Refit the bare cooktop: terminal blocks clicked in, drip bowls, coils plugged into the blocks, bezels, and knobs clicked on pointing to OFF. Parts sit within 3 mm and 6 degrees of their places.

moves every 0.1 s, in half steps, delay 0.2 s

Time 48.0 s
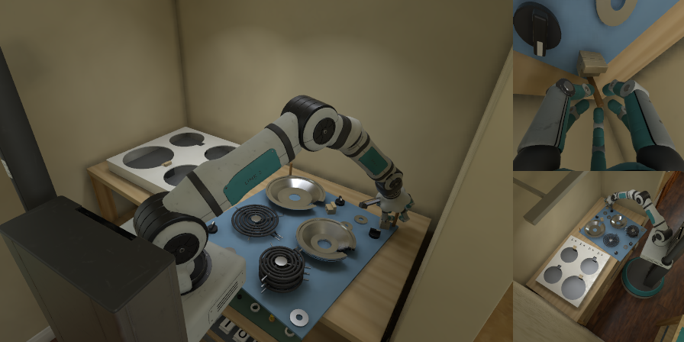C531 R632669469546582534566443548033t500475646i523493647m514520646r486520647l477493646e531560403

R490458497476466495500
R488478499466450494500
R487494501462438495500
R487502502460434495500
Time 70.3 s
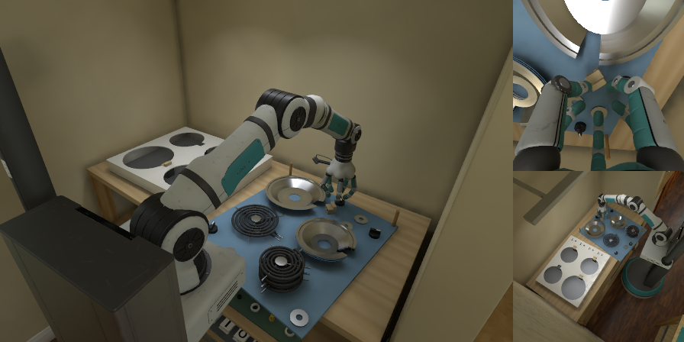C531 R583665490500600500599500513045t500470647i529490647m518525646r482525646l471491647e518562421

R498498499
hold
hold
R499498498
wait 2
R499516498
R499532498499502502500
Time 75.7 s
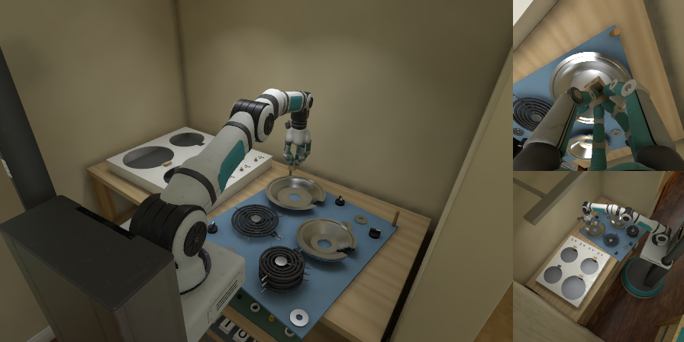C531 R547652529500600500582500442009t500488647i523493646m507511645r493510646l477493646e502574438

hold
Ri480503490m493484489r508481487l520504489
hold
hold
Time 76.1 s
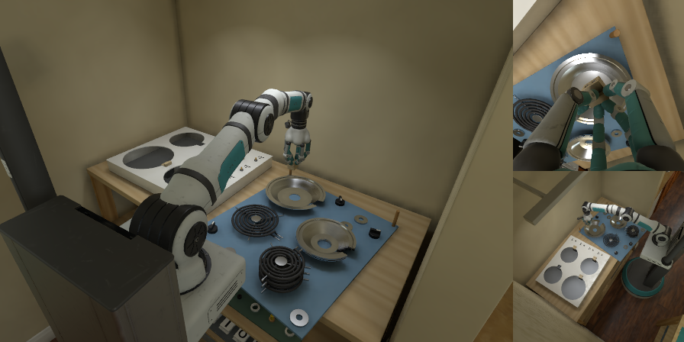C531 R547652529500600500582500442009t500488647i523493646m507511645r493510646l477493646e501574438

R502496494
hold
hold
Rm494484490r507481488
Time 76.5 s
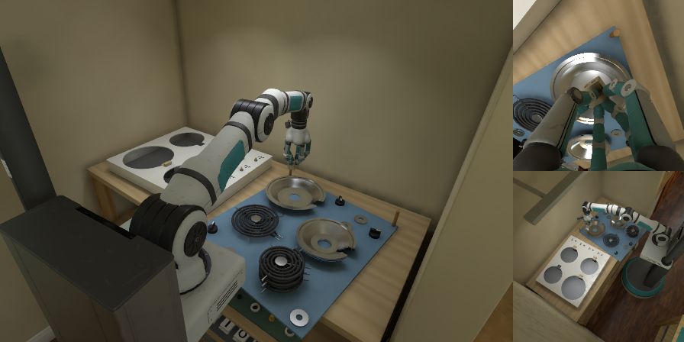C531 R547652529500600500582500442009t500487647i523493646m507511645r493510646l477493646e501574438

hold
B500501500
B501506500
B501514500
B502523500
B502531500
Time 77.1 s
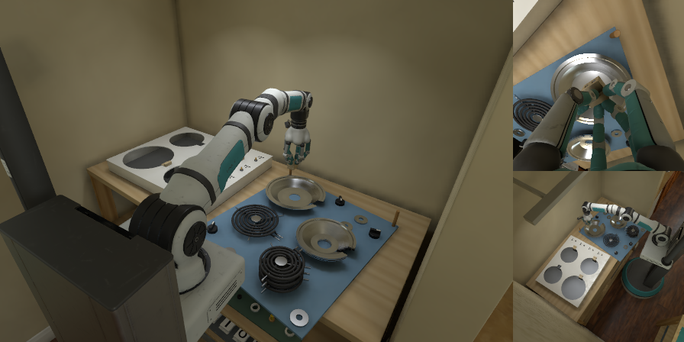C531 R546651529500600500582500442009t500487647i523493646m508510646r493510646l477493646e501573439

B503538499
Rr506481488l521504489 B503545499
B504550500
B505555500
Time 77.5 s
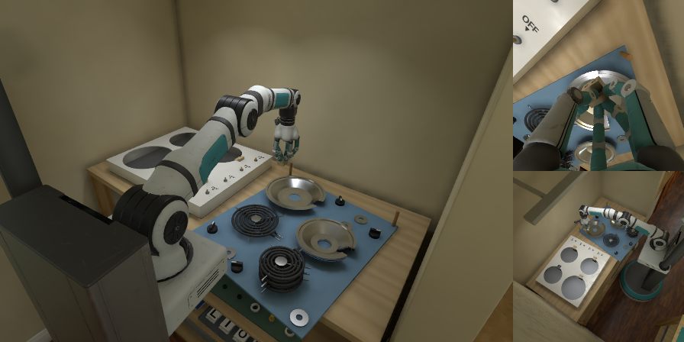C531 R534652538500600500582500442009t500487647i523493646m508510646r493510646l477493646e490573446

B505560500
B505564499
B505567499
Rt500518489i480504489m495484490r505481488 B505569500
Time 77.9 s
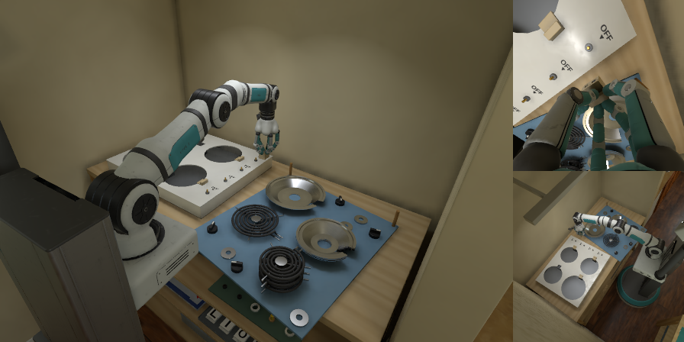C531 R514652553500600500582500442009t500487647i523493646m508510646r493510646l477493646e471574460

B505570500
B506570500
R501498496 B506569499
B505568499
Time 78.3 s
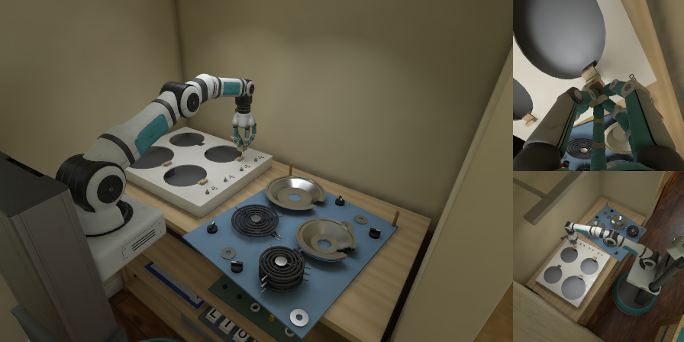C531 R489652570500600500582500442009t500487647i523493646m508510646r493510646l477493646e447573478

B505565500
B505561500
Ri480503489m496485491r504481489l521504488 B505557500
B504552499
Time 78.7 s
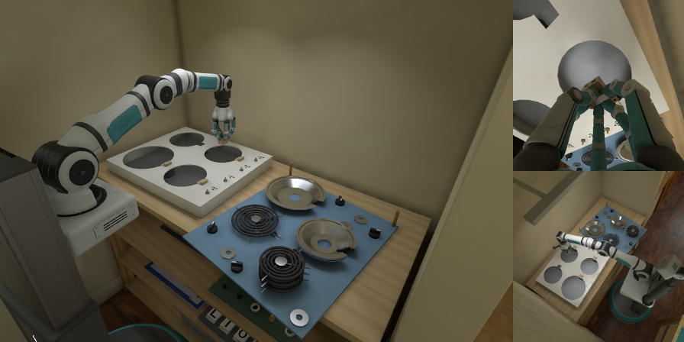C531 R465652588500600500581500442009t500487647i523493646m508510646r493510646l477493646e423573495

B504546499
B503540500
B502533500
B502526500
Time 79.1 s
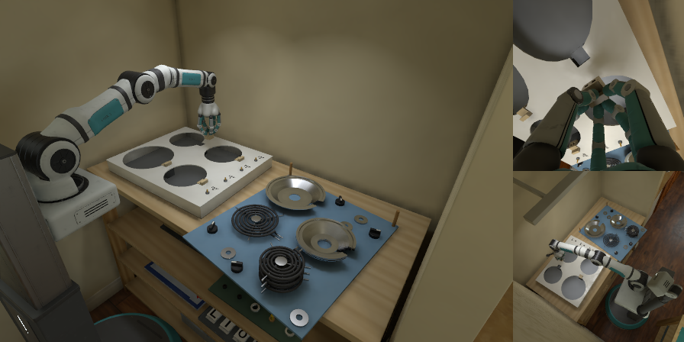C531 R448652601500600500581500442009t500487647i523493646m508510646r493510646l477493646e404573509

B502518500
B501509500
hold
hold
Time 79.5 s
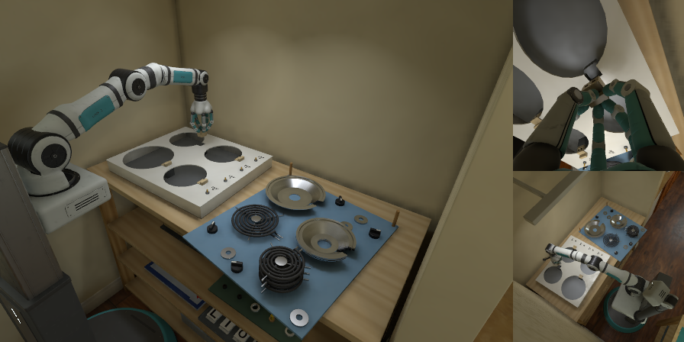C531 R440652607500600500581500442009t500487647i523493646m508510646r493510646l477493646e394573516

hold
hold
hold
hold
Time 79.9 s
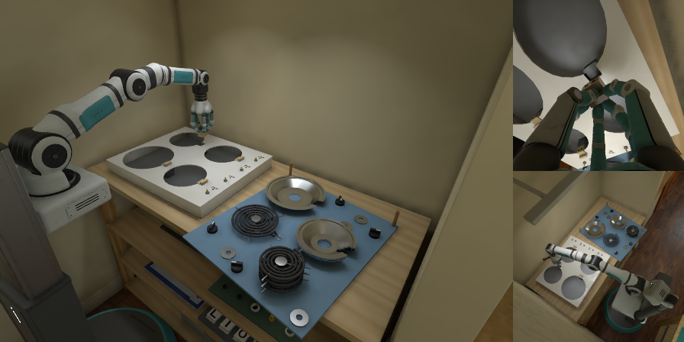C531 R440652606500600500581500442009t500487647i523493646m508510646r493510646l477493646e394573516

Ri479503489m497485492r503482490l522504488
hold
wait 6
R497512497501500502500
R492530498503500503500
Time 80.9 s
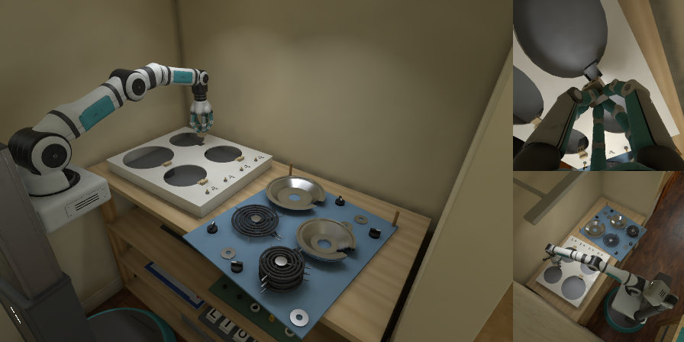C531 R440652607500600500581500442009t500487647i523493646m508510646r493510646l477493646e394574516

R492540500503498503500
R492542500505498504500
R492538498
R497530497501500502500
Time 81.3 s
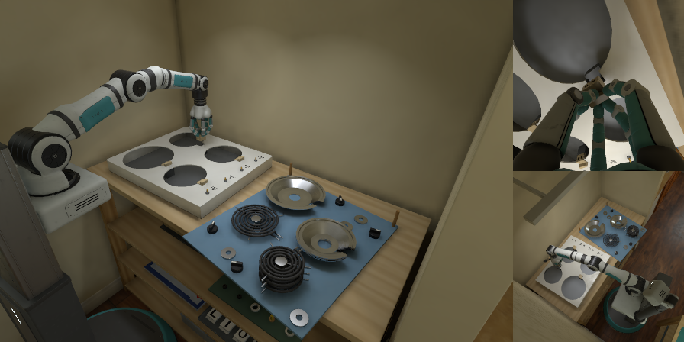C531 R438658607498600502582503443009t500487647i523493646m508510646r493510646l477493646e394575517

R499520498
R501514496
hold
hold
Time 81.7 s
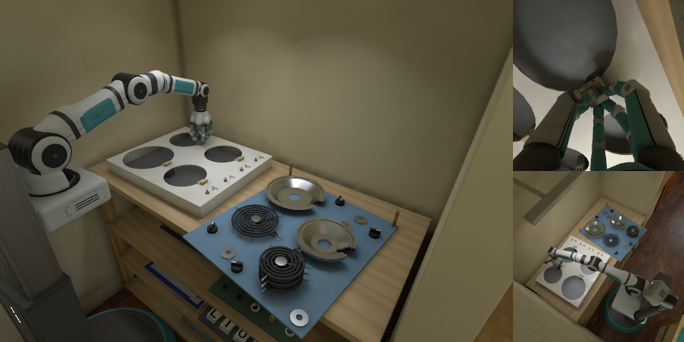C531 R438665608497600503582505443009t500487647i523493646m508510646r493510646l477493646e394577517

hold
R499504498
R499512498
R501518496
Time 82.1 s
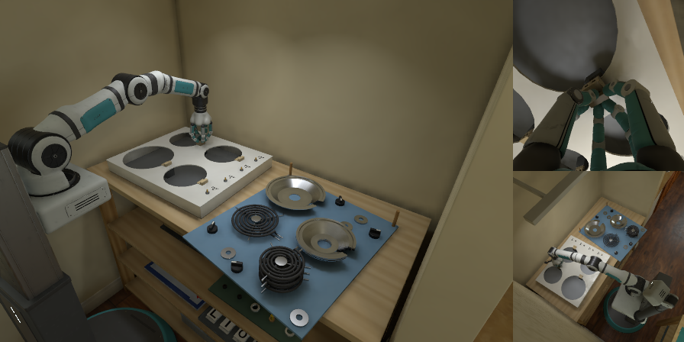C531 R438666607497600503582505443009t500487647i523493646m508510646r493510646l477493646e395577517

R501520496
R501518496t500519488m498486492r502482490l522503487
R499520496
R499524496r502482491l521503489
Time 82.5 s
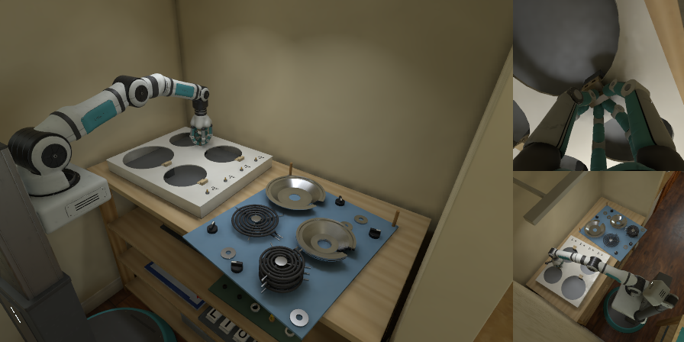C531 R438669608497600503582505443009t500488647i523493646m508511646r493510646l477493646e395579518

R499528496t500517490i481506490m488484488r512482486l519505490
hold
hold
R501518496
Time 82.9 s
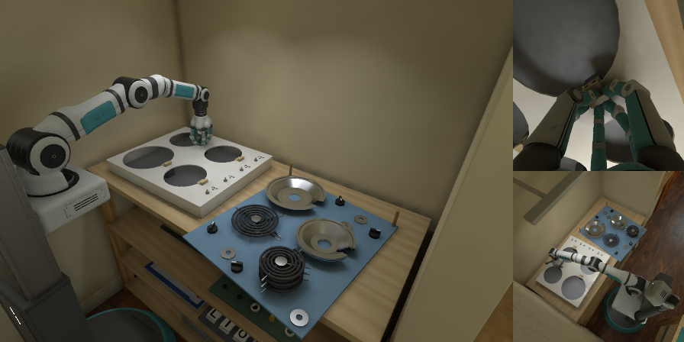C531 R437670608496600504582505443009t500488647i523494646m507511646r494511646l477494645e395581518

R501510496
R499504496
R499500496
hold
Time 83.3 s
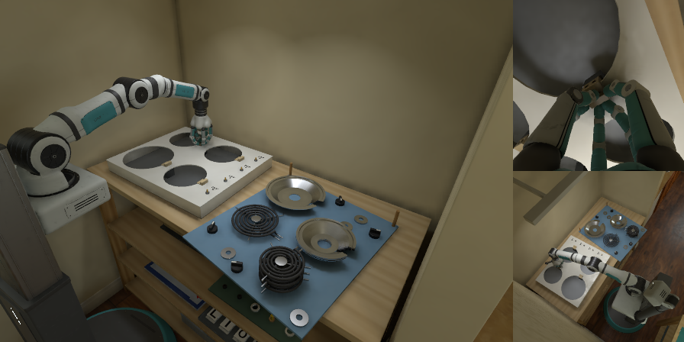C531 R438670608496600503582505443009t500488647i523494646m507511646r494511646l477494645e395581518

hold
R499498496t500509496i490502496m494492495r506490494l510502496
Rt500501500i499500500m499500500r500499500l501500500
R499496496t500499500i501500500m500501500r500501500l499500500
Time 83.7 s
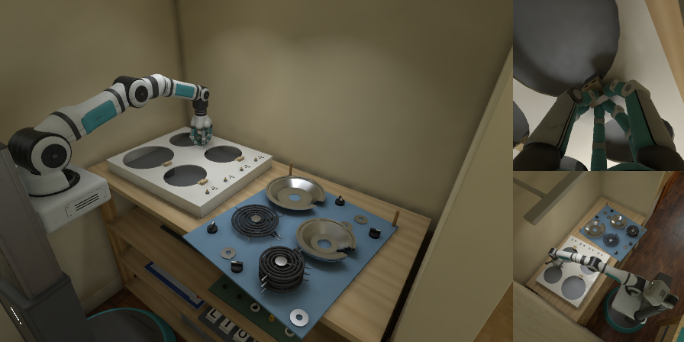C531 R438670608496600503582505443009t500488647i523494646m507511646r494511646l477494645e395580518

Rm500500499r500500499
R501496496t500499499i500500499m500500499r500500499l500500499
Ri500500499m501500499r499500499l499500499
Rt500495499i504498499m503504499r497504499l496498499
Rt500487499i509496500m507509500r492510500l491496500
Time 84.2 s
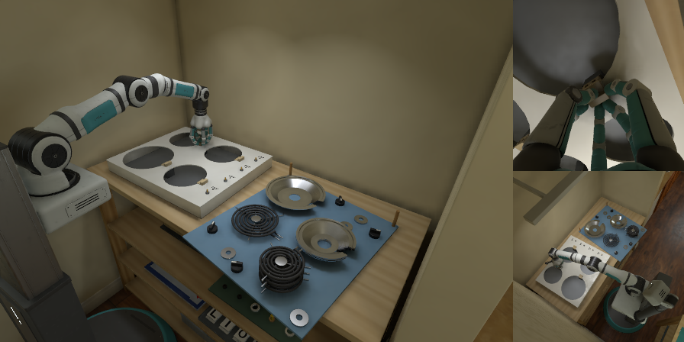C531 R438669608497600503582505443014t500485647i526493646m508513646r493513647l475494646e395579518

R499496496t500486500i511495501m508510501r491510501l490495501
Rt500491500i507497501m506507501r493507501
Ri502499501m503503501l497499501
R501494498i499500501l500500501
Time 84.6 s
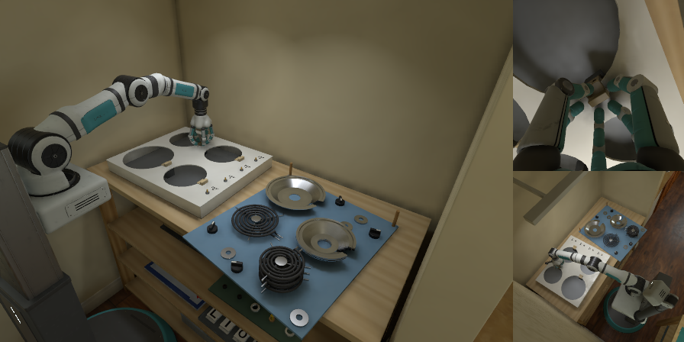C531 R437669607497600503582505443036t500473647i534490646m515521646r486521646l467490646e395579518

R501480496i498500500l502500500
R504466493500498500500i497500500l503501500
R517456476501490498500i497501500l503501500
R532458453501480496500i497501500l503501500
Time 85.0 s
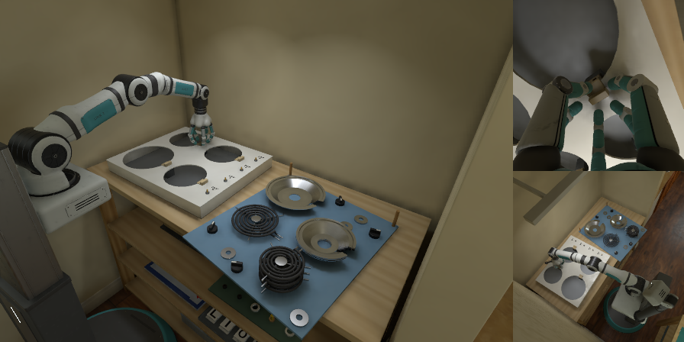C531 R438666607497600503582505443041t500471646i534489647m516523647r483523647l466489647e395578517

R549468431502468494500i497501500l503501500
R562484416502460492500i497501500l503501500
R568494409502458492500i497501500l503501500
R568498409500458492500i497501500l503501500
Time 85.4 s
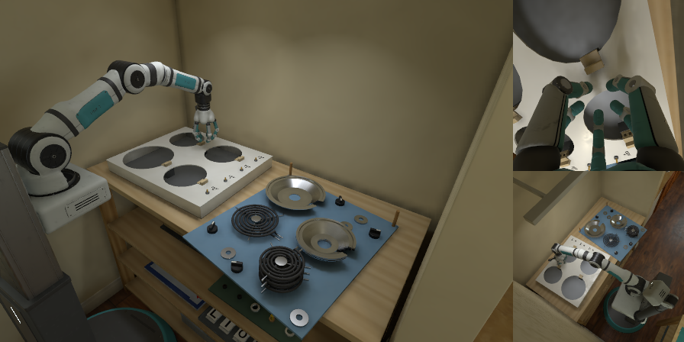C531 R446659596500600504591502459041t500471647i531490647m516523647r483523647l469490646e396566512

R568500409498456491500
R568500409498456491500
R568500409498456491500
R568500409498458491500
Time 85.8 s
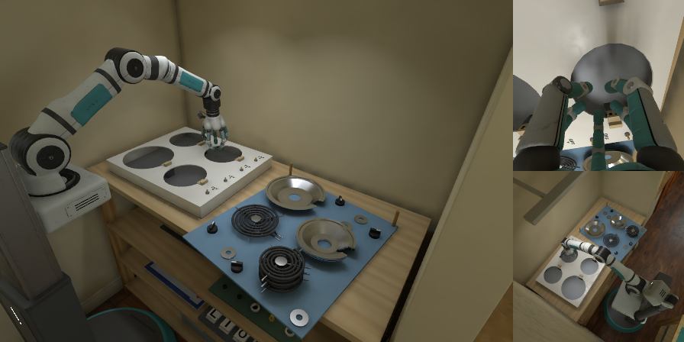C531 R461659577505600505599496491041t500471647i528491647m516523647r483523647l472491646e401554502

R568500409498458491500
R568500409496456491500
R568500409495456488500
R567502411495458488500
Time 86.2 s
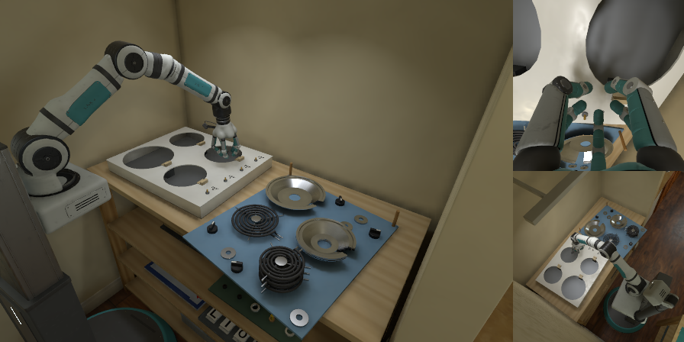C531 R476660557509599506597490523041t500471647i527491647m516523647r483523647l473491646e406548492

R567500411496458491500
R567500411495456490500
R566500409493456490500
R565500411493458490500
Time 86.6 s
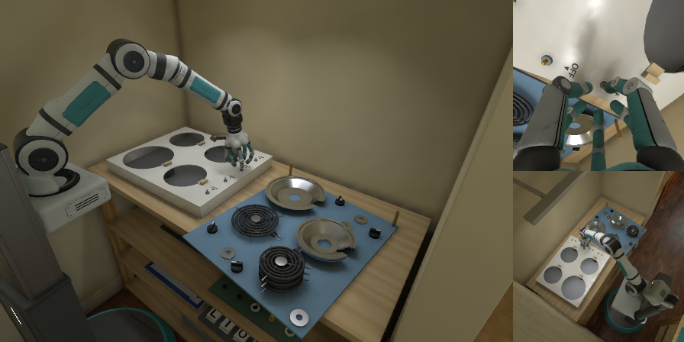C531 R491660538515599507583484553041t500471647i527491647m516523647r483523647l473491646e411545483

R567500411493458490500
R567500411493458490500
R565502411493458490500
R565502411493458490500
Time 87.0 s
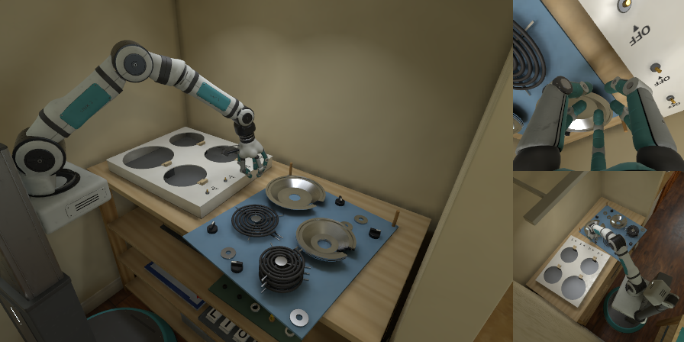C531 R507661518520598508560482578041t500471647i527491647m516523647r483523647l473491646e417545474

R565500411491458487500
R567498411489458487500
R565500411489458488500
R565500411489458488500
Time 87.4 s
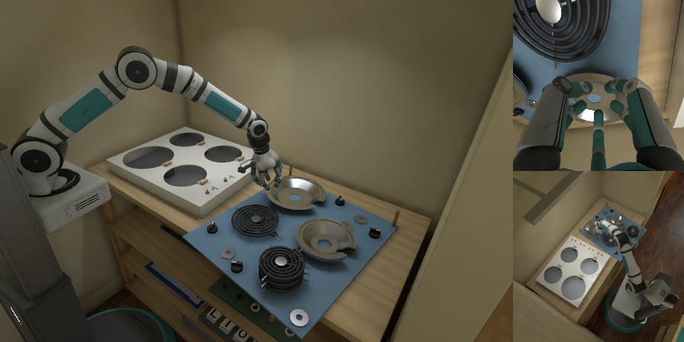C531 R522661499525596509531483594041t500471647i527491647m516523647r483523647l473491646e423547465

R565500413489458488500
R565500413489458488500
R565500411487460488500
R565500411487460486500
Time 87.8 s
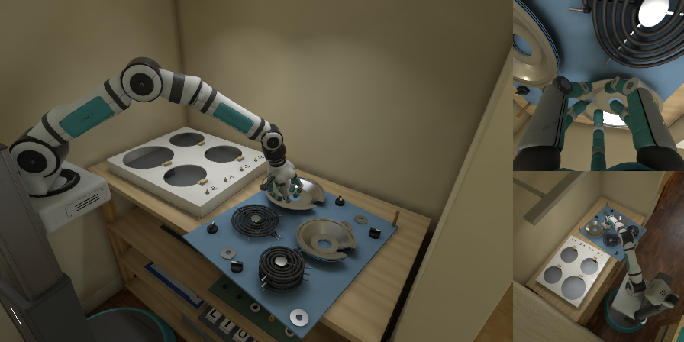C531 R537662479530595510498490599041t500471647i527491647m516523647r483523647l473491646e429553457

R565500413487460486500
R565500413485460487500
R565502413485460487500
R562504416487462488500
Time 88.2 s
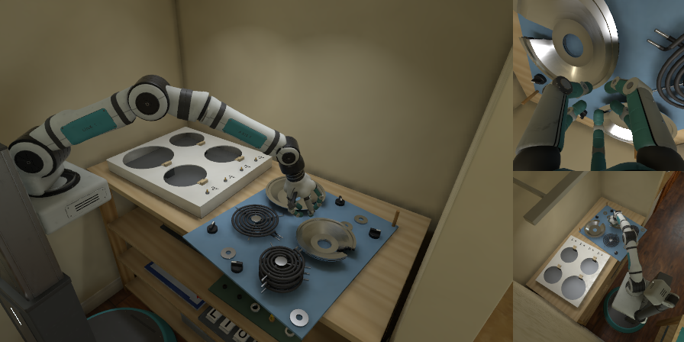C531 R552662460535593511468501595041t500471647i527491647m516523647r483523647l473491646e435562448

R552510428489468488500
R539514443490474491500
R525518464491482493500
R511518482
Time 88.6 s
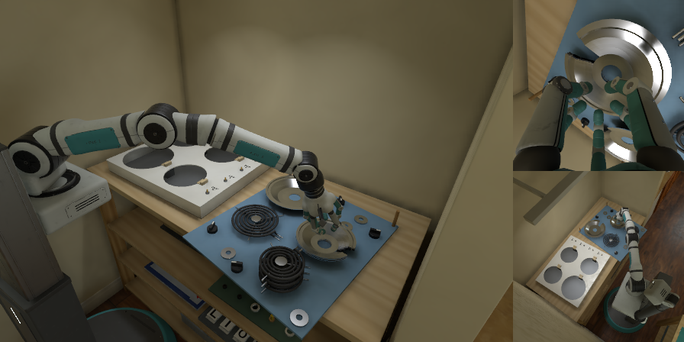C531 R565665443539591512445513582041t500471647i527491647m516523647r483523647l473491646e441578439

R502510494499498498500
hold
hold
hold
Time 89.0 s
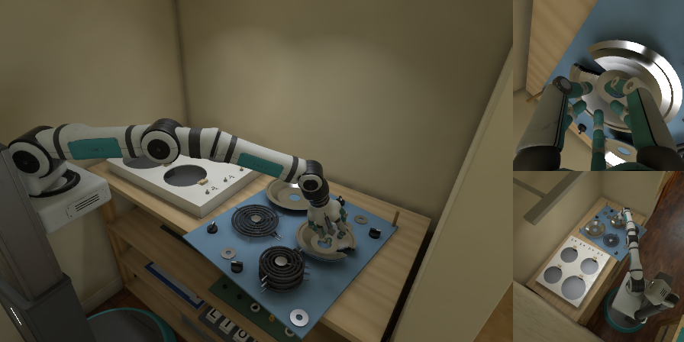C531 R568668439540591512440517578041t500471647i527491647m516523647r483523647l473491646e443588437

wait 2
R496496501
R493496502
hold
R496496501
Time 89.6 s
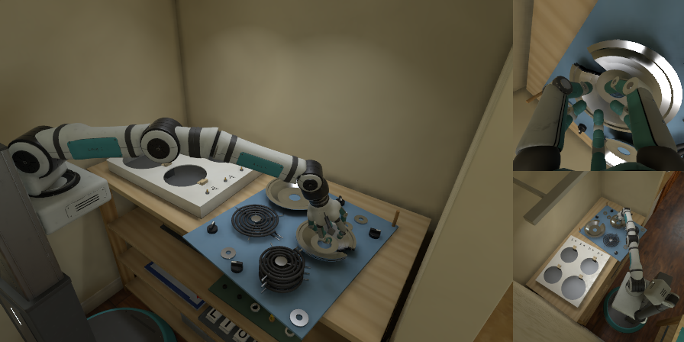C531 R568668439540591512440517578041t500471647i527491647m516523647r483523647l473491646e443588437

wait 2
Rt500501500
Rt500510501i499501502m499499502r501499502l502502502
Rt500528498i498503506m499499506r498505507l501504506
Rt500543489i500503508m500500508r504499507l499505508
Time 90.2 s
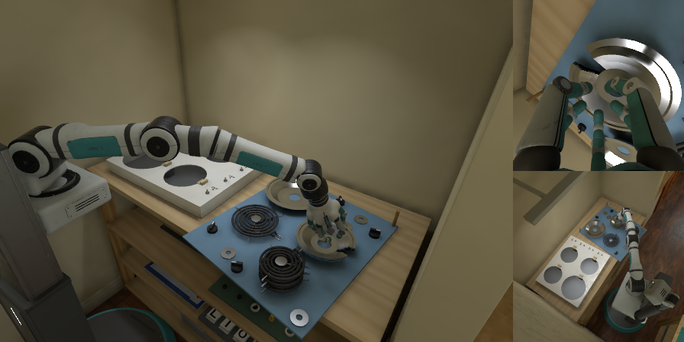C531 R567668440540591512440517578040t500472647i527491647m516523647r483523647l473491647e443586437

Rt500542484i498504505m498498506r505498505l501505506
Ri496504502m497497502r505496502l503504502
Rm497496500r503497501
Ri496502499m498497500r501499500
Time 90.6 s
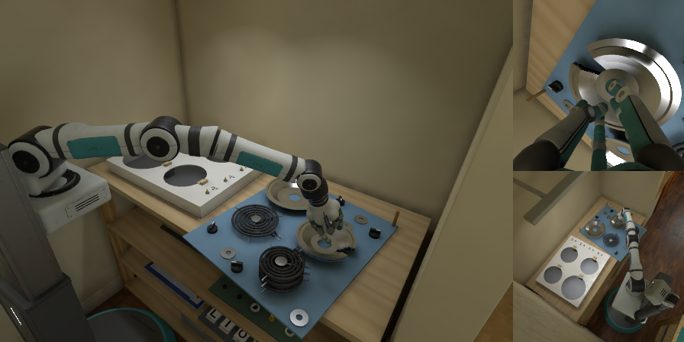C531 R567668440540591512440517578033t500517637i528494655m517524655r486524655l471496655e443586437

Rt500497502i495501496m497496496r502497497l504501496
Rt500489508i495499483m497495484r502494484l506499484
Rt500485510i497497466m500499465r499497466l502495466
Rt500482511i506495460m503504459r496501459l498494460
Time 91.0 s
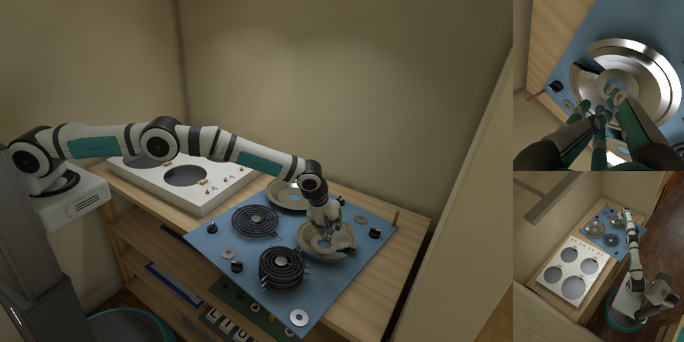C531 R567668440540591512440517578028t500522633i521497652m512517653r489520653l477499652e443586437

Rt500485510i507496472m503507472r497506471l492494473
Rt500489507i508497489
Rt500494503i505498498m503504497r497504497
Ri504498498m502503497r498502497l497499497
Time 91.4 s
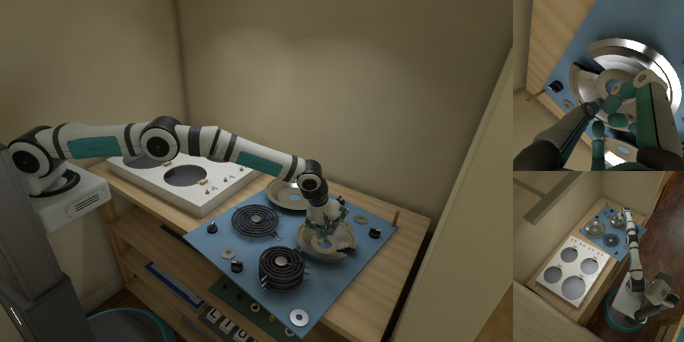C531 R567668440540591512440517578018t500504645i521494611m514518612r486519613l478493612e443586437

Rt500492502i502499497m494492503r505492503
Rt500482505m494492503r506493503
Rt500481505r506493503
Rt500480504m494492502r506492502
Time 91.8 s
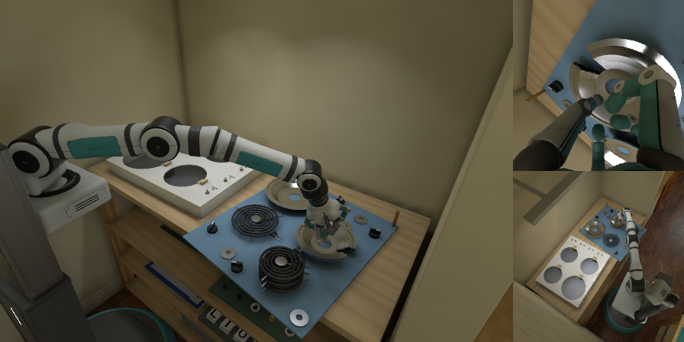C531 R567668440540591512440517578015t500497647i525492609m513518613r487518613l474492609e443586437

Rt500480502m494492501r506492501
Rt500480501m494492501r506492501
Rt500480500m494492500r506492501
Rt500485498m493492500r507492500
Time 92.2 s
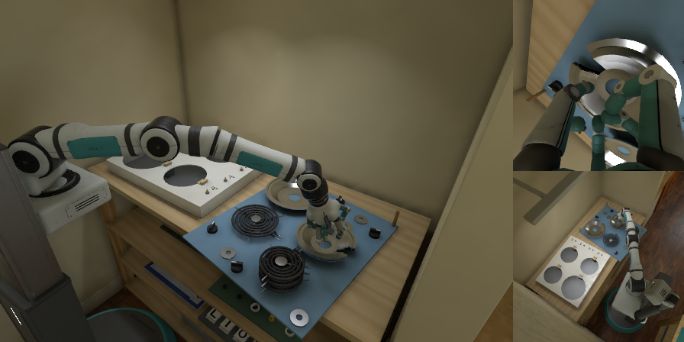C531 R567668440540591512440517578018t500471652i526492608m507508616r493509617l474492609e443586437

Rt500493497m492493500r507493500
Rt500501497m491494499r508493500
Rt500506496m491494499r509494499
Rt500508496m490495499r509495500
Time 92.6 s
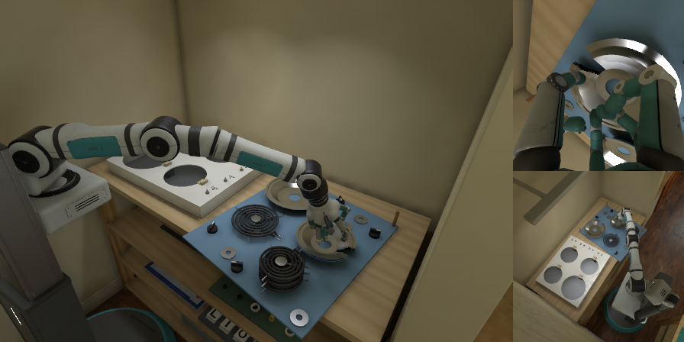C531 R567668440540591512440517578022t500455650i526492608m505500620r494502622l474492609e443586437

Rm491497501r508497501
Rm492499502r507499502
Rm493501503r507500503
Rt500499500m494502504r506501504
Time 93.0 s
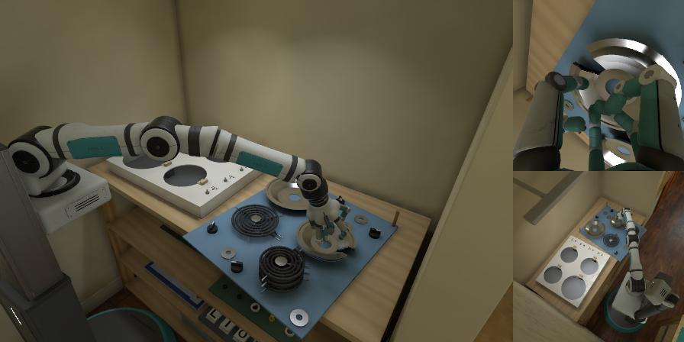C531 R567668440540591512440517578017t500463646i526492608m505496627r494499628l474492609e443586437

Rm495502504r505502504
Rm495503504r504503504
Rm496503504r503504505
Rm497504505r502504505
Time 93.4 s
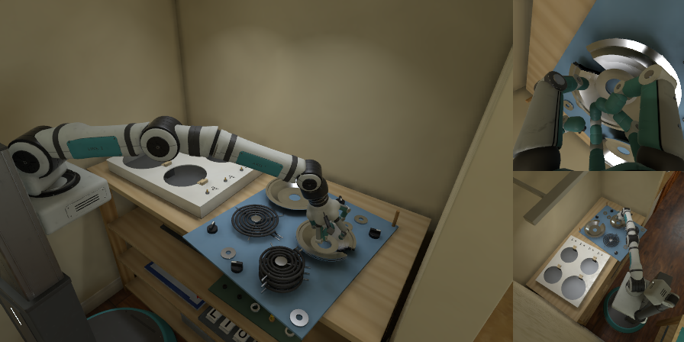C531 R567668440540591512440517578017t500463646i526492608m505499635r494501637l474492609e443586437

Rm498504505r502504504
Rt500499501m500504505r500504504
Rm501505504r500503503
hold
